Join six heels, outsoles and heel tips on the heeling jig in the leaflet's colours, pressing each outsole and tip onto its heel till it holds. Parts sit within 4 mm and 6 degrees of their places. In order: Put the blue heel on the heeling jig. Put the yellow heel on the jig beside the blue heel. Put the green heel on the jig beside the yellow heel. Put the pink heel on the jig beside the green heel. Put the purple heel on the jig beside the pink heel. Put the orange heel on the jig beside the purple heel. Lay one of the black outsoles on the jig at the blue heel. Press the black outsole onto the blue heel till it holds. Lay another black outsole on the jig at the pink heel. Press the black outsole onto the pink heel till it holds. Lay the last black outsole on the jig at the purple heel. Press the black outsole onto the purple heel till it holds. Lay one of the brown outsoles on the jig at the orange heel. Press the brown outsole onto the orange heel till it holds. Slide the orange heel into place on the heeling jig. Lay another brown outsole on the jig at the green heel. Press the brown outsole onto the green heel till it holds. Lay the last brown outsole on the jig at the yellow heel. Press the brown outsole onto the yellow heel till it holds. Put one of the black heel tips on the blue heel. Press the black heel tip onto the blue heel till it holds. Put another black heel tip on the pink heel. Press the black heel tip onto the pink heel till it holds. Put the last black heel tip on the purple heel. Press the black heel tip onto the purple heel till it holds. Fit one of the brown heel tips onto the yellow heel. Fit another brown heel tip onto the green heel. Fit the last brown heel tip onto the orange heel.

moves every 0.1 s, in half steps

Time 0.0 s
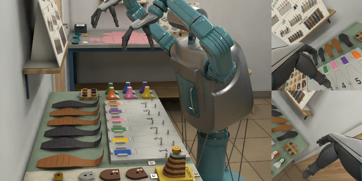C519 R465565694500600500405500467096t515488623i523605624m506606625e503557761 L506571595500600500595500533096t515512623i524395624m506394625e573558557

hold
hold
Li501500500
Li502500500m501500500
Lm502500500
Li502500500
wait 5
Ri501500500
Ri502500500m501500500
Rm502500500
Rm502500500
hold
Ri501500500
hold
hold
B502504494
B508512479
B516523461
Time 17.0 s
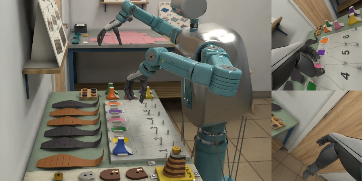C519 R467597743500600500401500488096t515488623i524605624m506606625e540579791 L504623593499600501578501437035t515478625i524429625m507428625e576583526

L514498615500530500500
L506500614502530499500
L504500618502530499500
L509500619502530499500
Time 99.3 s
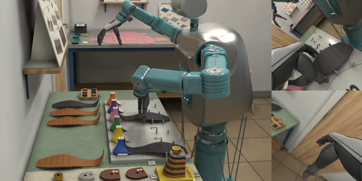C519 R467597743500600500401500488096t515488623i524605624m506606625e540579791 L511642590500600500507500400081t515501624i524406625m506406625e569586527

L500484500t500498500i500501500m500501500
L495468503
L469464511509498499500
L439468522519496501500
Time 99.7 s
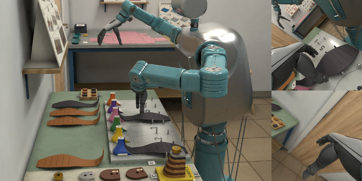C519 R467597743500600500401500488096t515488623i524605624m506606625e540579791 L507636592500600504508504400078t515500624i524407625m506407625e567585527

L418478529524494502500e444500514
L414490531525492504500e441506518
L435510524518494503500e455512514
L462530510510496501500e471516510
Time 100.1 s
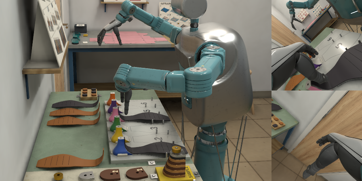C519 R467597743500600500401500488096t515488623i524605624m506606625e540579791 L492635598498598519512519403078t515500624i524407625m506407625e555587531

L483534503e489512504
L497526502
L500522500
L502528499
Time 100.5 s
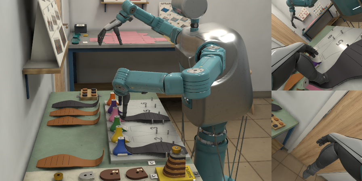C519 R467597743500600500401500488096t515488623i524605624m506606625e540579791 L490638598497598519513519403079t516500624i524407625m506407625e553588531

Lt499499501
Lt498499501
L499524498506502499500
hold
